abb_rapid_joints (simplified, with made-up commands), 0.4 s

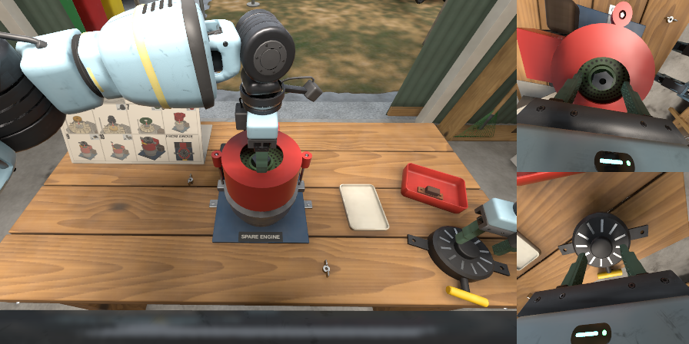R joints 100 91 -92 118 -98 75 -131, 355 -474 76, -1 -1 -100, -35 -94 1, 60. L joints 120 11 -91 87 96 -91 -14, 492 -6 207, -1 0 -100, -100 0 1, 72. Torso joints 424. Base. Head 0 52. Camera 180 0 545, 62 0 -79, 0 -100 0
T_ROB_R: MoveAbsJ [100.1,90.9,-92.5,117.8,-98.1,75.3,-131.4], v10, fine, tool0;
T_ROB_R: g_MoveTo 59.9;
T_ROB_L: MoveAbsJ [120.4,10.9,-90.7,87.0,95.8,-90.6,-14.1], v10, fine, tool0;
T_ROB_L: g_MoveTo 71.6;
Set_torso [423.6];
Set_base [0.0,0.0,0.0];
Set_head [0.1,51.9];

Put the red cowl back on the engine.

T_ROB_L: MoveAbsJ [119.5,11.0,-91.1,87.3,94.9,-89.9,-13.9], v30, fine, tool0;
T_ROB_L: g_MoveTo 77.8;
Set_base [-0.1,0.0,0.0];
